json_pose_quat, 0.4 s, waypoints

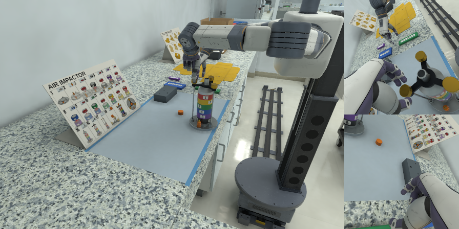R 540 -109 114, 0 0 -100, 66 75 0, 37, tips 15 11 125, 15 82 125, 6 44 74, -10 40 66, -21 39 60. L 511 281 240, -1 1 -100, -7 100 1, 31, tips 15 -24 124, 24 -70 125, 6 -70 125, -10 -41 63, -21 -39 57. Base. Camera 390 1184 567, 21 -84 -49, -97 -24 0
{"right": {"position": [0.540, -0.109, 0.114], "rotation": [0.000, -0.351, -0.936, -0.002], "gripper": 0.037, "thumb": [0.015, 0.011, 0.125], "index": [0.015, 0.082, 0.125], "middle": [0.006, 0.044, 0.074], "ring": [-0.010, 0.040, 0.066], "little": [-0.021, 0.039, 0.060]}, "left": {"position": [0.511, 0.281, 0.240], "rotation": [0.004, 0.037, -0.999, -0.005], "gripper": 0.031, "thumb": [0.015, -0.024, 0.124], "index": [0.024, -0.070, 0.125], "middle": [0.006, -0.070, 0.125], "ring": [-0.010, -0.041, 0.063], "little": [-0.021, -0.039, 0.057]}, "base": [0.000, 0.000, 0.000]}

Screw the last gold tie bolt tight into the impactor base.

{"right": {"rotation": [0.000, -0.344, -0.939, -0.001], "ring": [-0.010, 0.040, 0.065], "little": [-0.022, 0.039, 0.059]}, "left": {"rotation": [-0.001, 0.398, -0.918, -0.003], "gripper": 0.032, "thumb": [0.016, -0.024, 0.124], "ring": [-0.010, -0.041, 0.065], "little": [-0.021, -0.039, 0.059]}}
